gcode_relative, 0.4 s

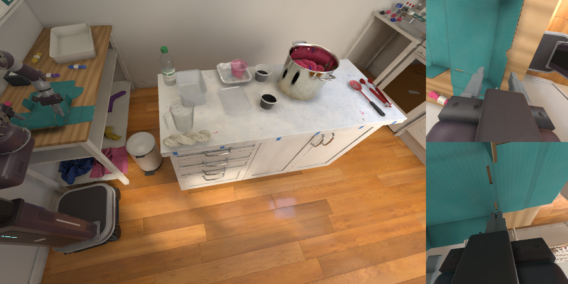R 426 -160 50, -40 -3 -92, -2 -100 4, 3. L 355 0 95, 16 -10 -98, -99 4 -16, 56. Base. Camera -510 -816 907, 51 -18 -84, -27 -96 4

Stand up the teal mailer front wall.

T1 G91 G1 X9.2 Y-0.7 Z-11.3 A0.7 B-0.3 C0.6 S0.0
T2 G91 G1 X6.9 Y-15.8 Z-30.3 A-0.2 B0.4 C-0.5 S36.4
